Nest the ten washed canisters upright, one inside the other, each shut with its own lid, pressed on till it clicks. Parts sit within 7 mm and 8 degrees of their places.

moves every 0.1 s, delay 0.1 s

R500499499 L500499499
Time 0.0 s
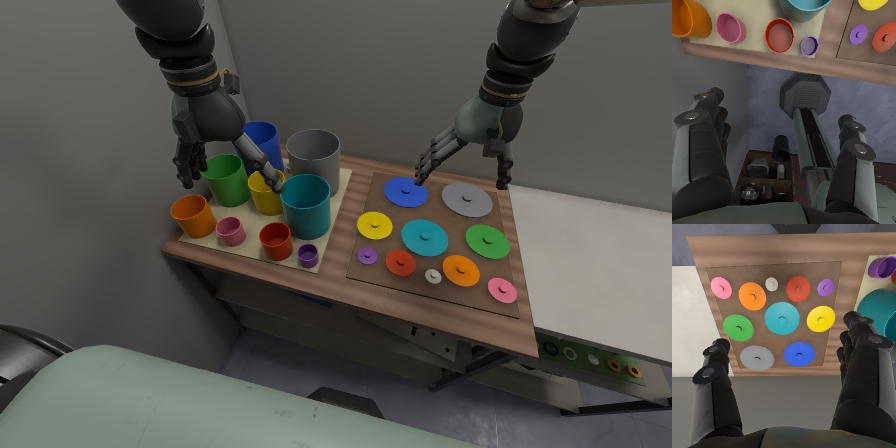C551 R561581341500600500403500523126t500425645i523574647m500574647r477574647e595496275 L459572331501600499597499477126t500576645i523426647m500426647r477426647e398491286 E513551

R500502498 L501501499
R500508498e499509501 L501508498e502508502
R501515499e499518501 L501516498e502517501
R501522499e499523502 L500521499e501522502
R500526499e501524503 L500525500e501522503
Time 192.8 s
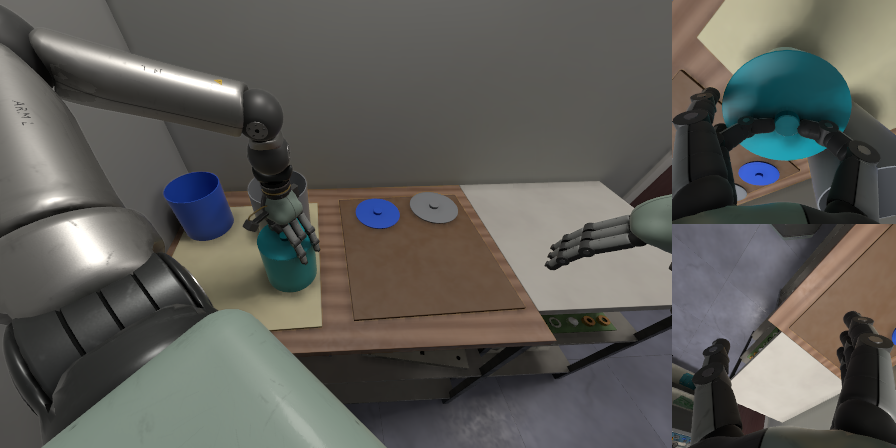C545 R606584300500600500424500565126t500425645i523574647m500574647r477574647e606498226 L471620355500600501421499561022t500523628i523422645m500484630r477423645e408517329 E540545

L500508498
L500512498m500523486
L500515498t500485494m500522488
L500518498
L500519498
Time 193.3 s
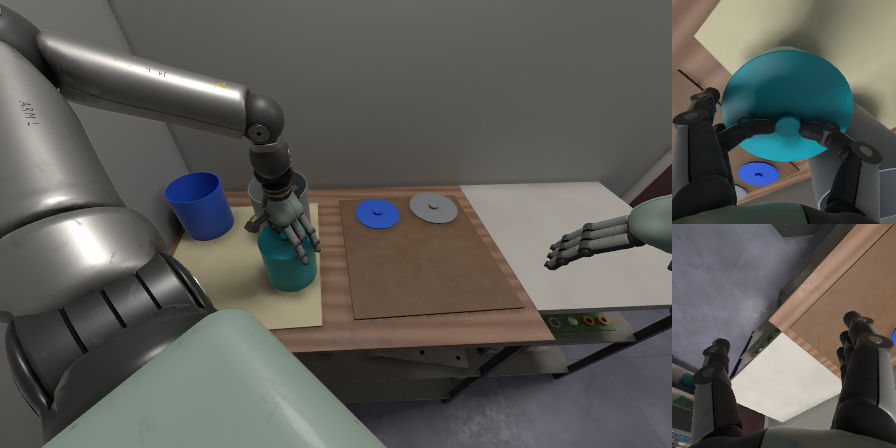C545 R606584301500600500424500565126t500425645i523574647m500574647r477574647e606498227 L471621356500600502421499561023t500524626i523422645m500484627r477423645e408518331 E540545

L499520498
L499520498
Lm500521491
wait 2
R499499502 L499509498
L499501498
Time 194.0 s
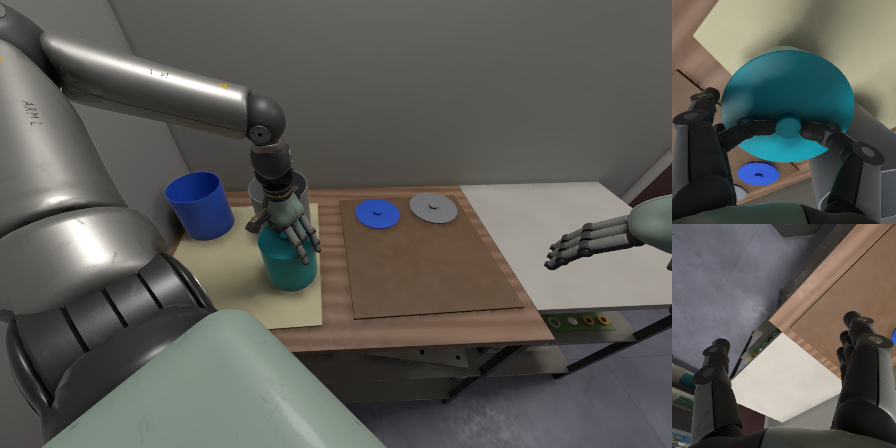C545 R606584301500600500424500565126t500425645i523574647m500574647r477574647e606498228 L471622357500600503421498561023t500525625i523422645m500484626r477423645e409518332 E540545

L499499498
L500499498
L500498498
L500496498m500522487
L501495498
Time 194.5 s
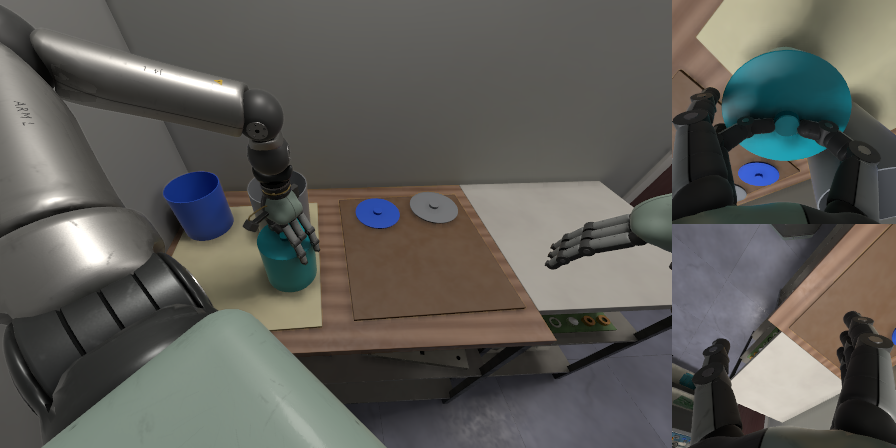C545 R606583301500600500424501565126t500425645i523574647m500574647r477574647e606498226 L471620355500600501421500561022t500523628i523422645m500484629r477423645e408517329 E540545

L501494498
L500493498t500486492m500523484
L500493498
hold
hold
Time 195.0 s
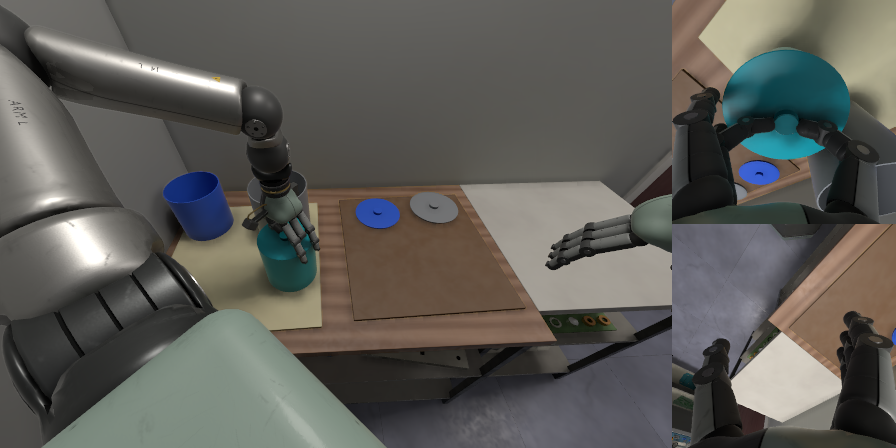C545 R605583300500600499424501565126t500425645i523574647m500574647r477574647e606498225 L471619354500600501421500561022t500522629i523422645m500483631r477423645e408517328 E540545

hold
hold
L500496498
hold
L500495498
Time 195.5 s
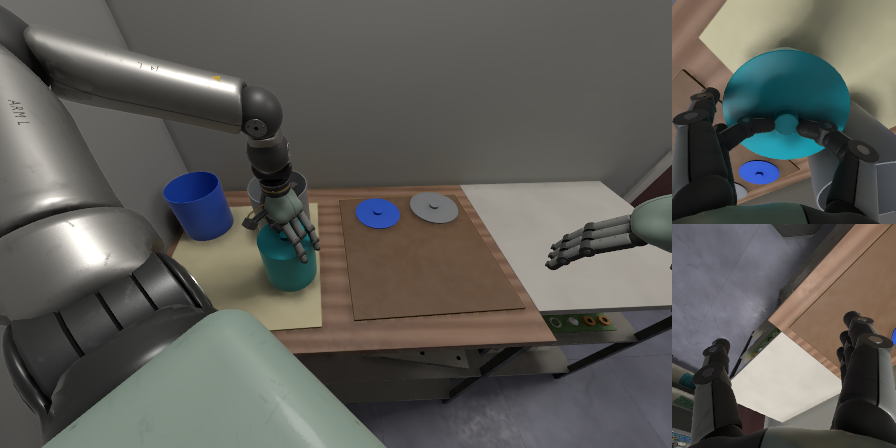C545 R605583300500600499424501565126t500425645i523574647m500574647r477574647e606498225 L471619354500600501421499561022t500522629i523422645m500483631r477423645e408517328 E540545

L500493498
L500489498
L500483498
L500476499
L500466498
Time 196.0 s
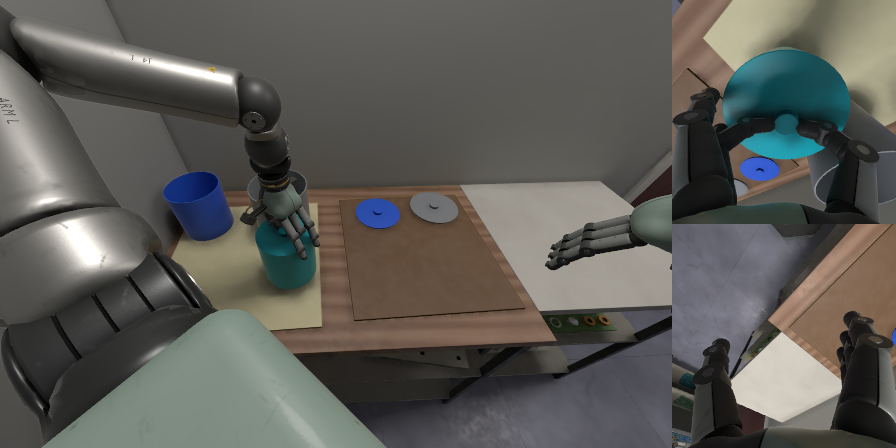C545 R605583300500600499424501565126t500425645i523574647m500574647r477574647e606498225 L471614354500600501421499561022t500522629i523422645m500483631r477423645e407515327 E540545

L500459498e505473483
L500454499e508466478
L499450499e507470477
L499447499e506475478
L498447499e507477479
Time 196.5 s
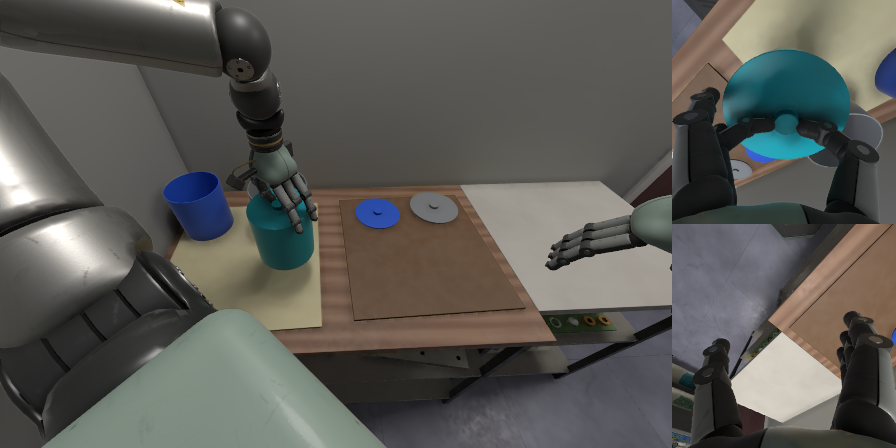C545 R606583300500600499424500565126t500425645i523574647m500574647r477574647e606498226 L471591355500600501421499562022t500522629i523422645m500483631r477423645e408503317 E540545

L496448500e509478480
L494450501500501501500e514473475
L490455503e516471472
L484462506500502500500e513477476
L476472509500503500500e508486484
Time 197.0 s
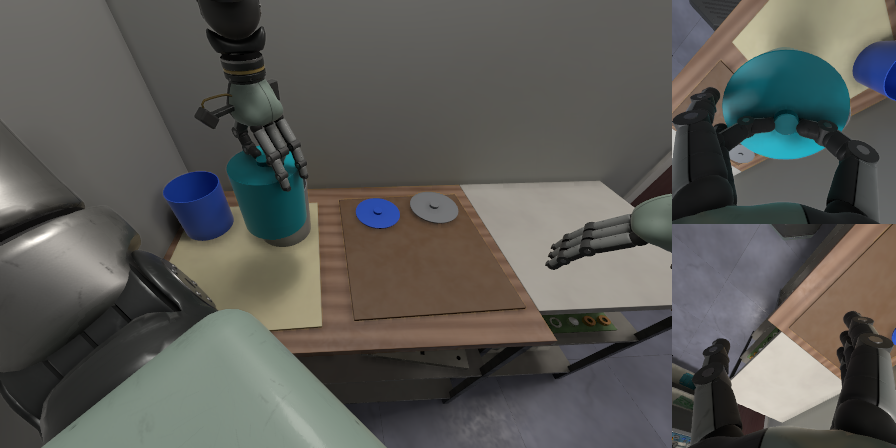C545 R605583300500600499424501565126t500425645i523574647m500574647r477574647e606498226 L467566357500600501422499563022t500522629i523422645m500483631r477423645e412489303 E540545

L469481513500503500500e505492490
L464490517500503501500e503496495
L460498518500504501500e501499499
L457504518500505501500t500486493m500524483e499502502
L457507518501505501500e498503504
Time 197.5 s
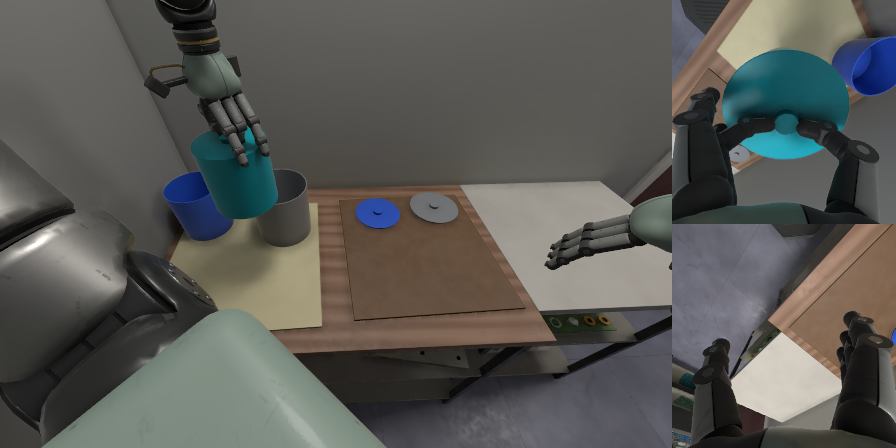C545 R605583300500600499424501565126t500425645i523574647m500574647r477574647e606498226 L448561366500600500427500568022t500522629i523422645m500483631r477423645e413486297 E540545

L458509519501505501500e498504507
L459511518501505500500e499505510
L462513517500504500500e499507512
L466514515500503501500e499507513
L471513512501503501500e499507512
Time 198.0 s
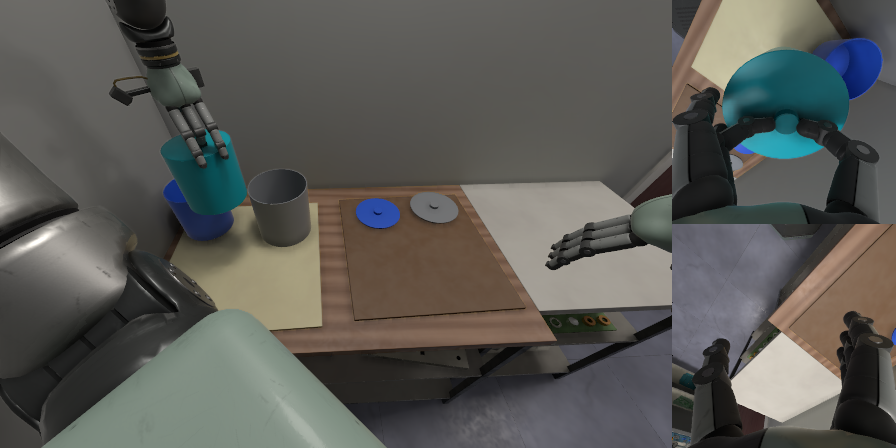C545 R606583300500600500424501565126t500425645i523574647m500574647r477574647e607498226 L426569377501600500433500574021t500523629i523422645m500484631r477423645e411489300 E540545

L479511509501503501500e499506509
L485508505e499505509
L491505502e499504507
L495501500501501500500e501502505
L498499499e502501503
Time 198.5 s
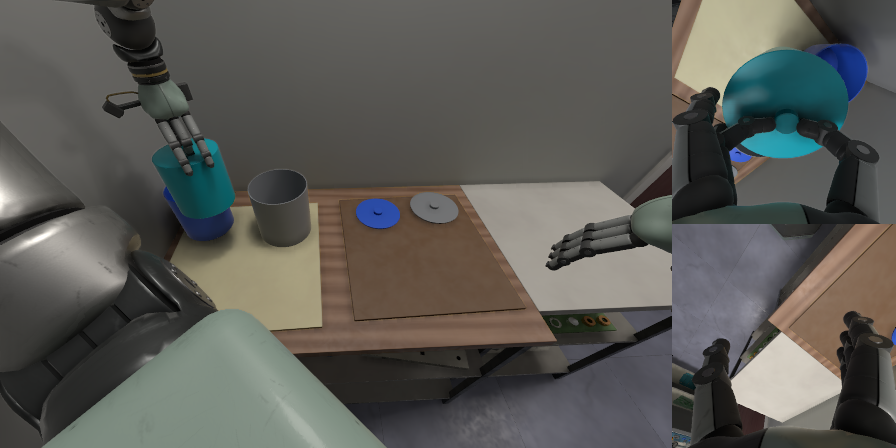C545 R606583300500600500424501565126t500425645i523574647m500574647r477574647e607498225 L416576382500600501436499577021t500523630i523422645m500484631r477423645e409493305 E540545

L500497498500500500500t500482490m500525481e502500503
Le502500503
L501500497t500486493m500512495
L500502498m500508501
Lt500502503i500475484m500491510r500474484
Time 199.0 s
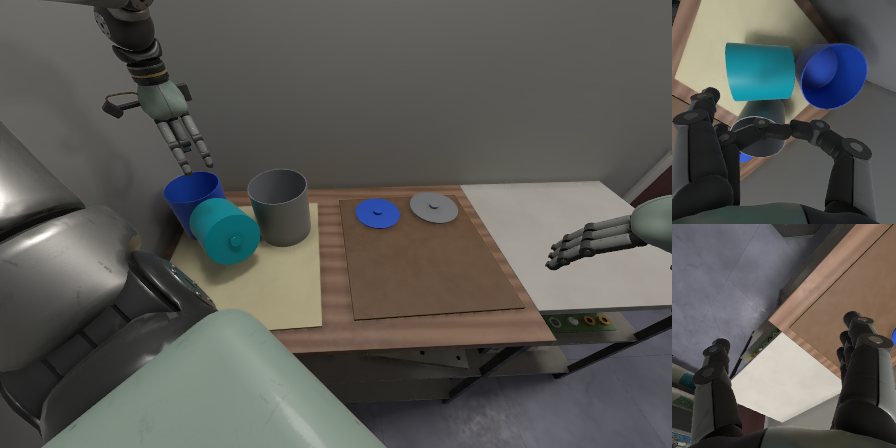C545 R606583300500600500424500565126t500425645i523574647m500574647r477574647e606498226 L416576382500600501436499577000t500514626i523422645m500500622r477423645e408493305 E540545

Lt500499502
Lt500498501r500482489
Lr500493494
Lm500498501
Lr500498498
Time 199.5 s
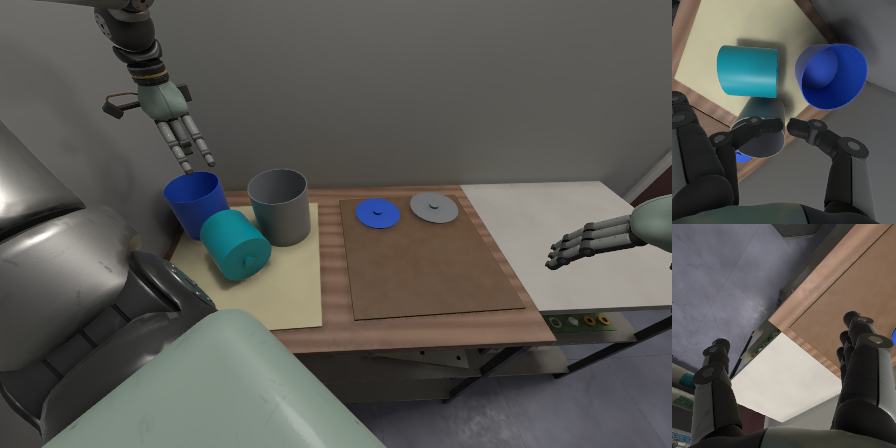C545 R606583300500600500424500565126t500425645i523574647m500574647r477574647e606498226 L416576382500600501436500577003t500512629i523398630m500491630r477398630e408494305 E540545

Lt500499500
hold
hold
hold
hold
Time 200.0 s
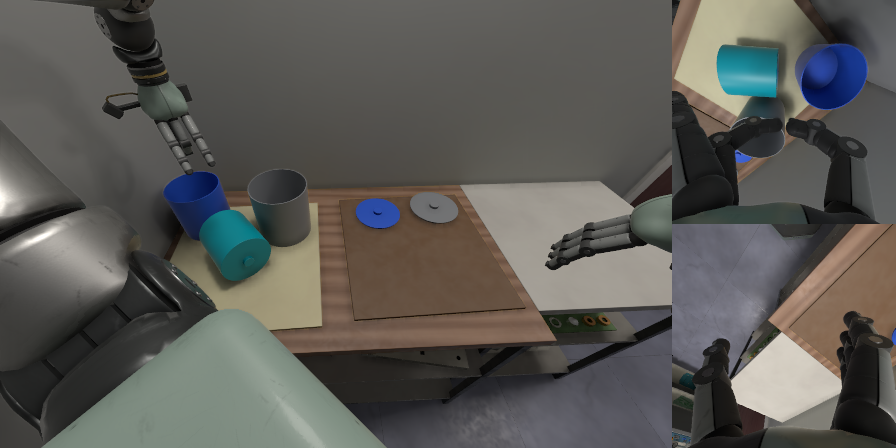C545 R606583300500600500424500565126t500425645i523574647m500574647r477574647e606498226 L416576382500600501436500577003t500511629i523398629m500491631r477397629e408494305 E540545

hold
hold
hold
B500495498
B498484494
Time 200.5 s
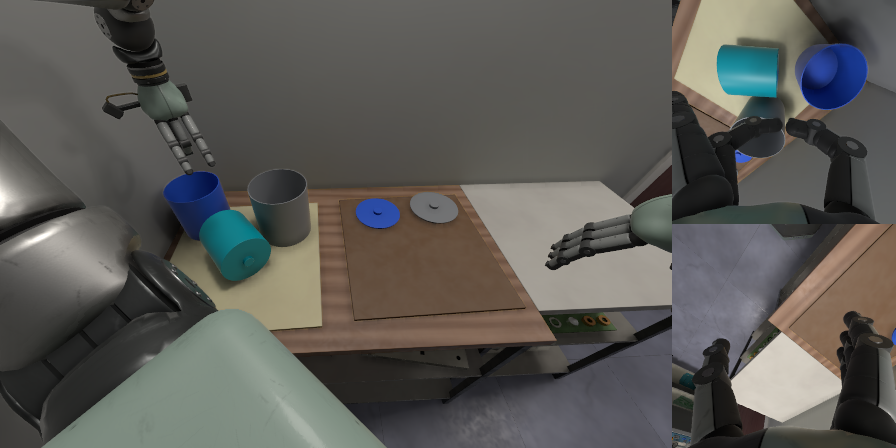C545 R606583300500600499424501565126t500425645i523574647m500574647r477574647e607498226 L416576382500600501436500577003t500511629i523398629m500491631r477397629e408494305 E540545

B497472490
B496460485
B495450481
B493443479
B493439477
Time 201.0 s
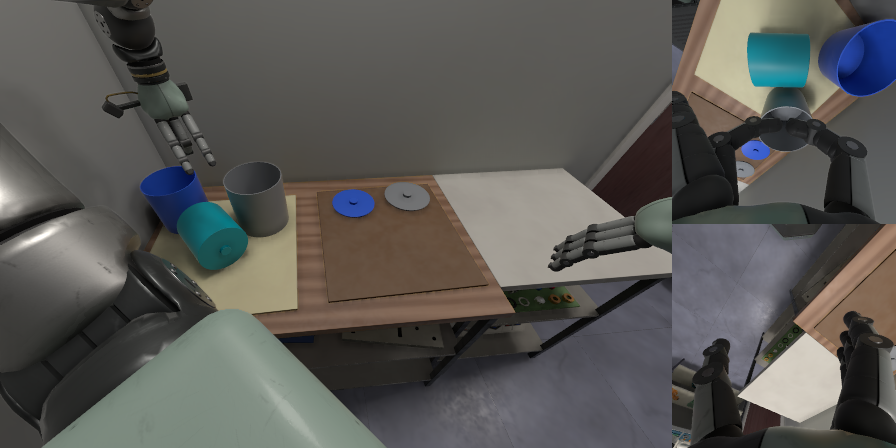C545 R606583300500600500424500565126t500425645i523574647m500574647r477574647e605498228 L416576382500600501436499577003t500511629i523398629m500491631r477397629e406493306 E540545

B493438477
B493440477
B493443479
B494449481
B495458484
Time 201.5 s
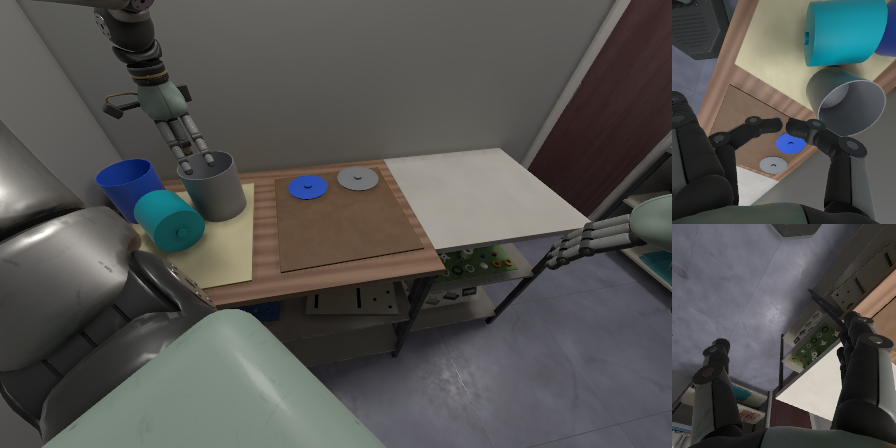C545 R605583301500600500424500565126t500425645i523574647m500574647r477574647e606498226 L415576382500600501436499577003t500511629i523398629m500491631r477397629e408494306 E540545

B497471488
B499483493
B500494498
hold
L497501501
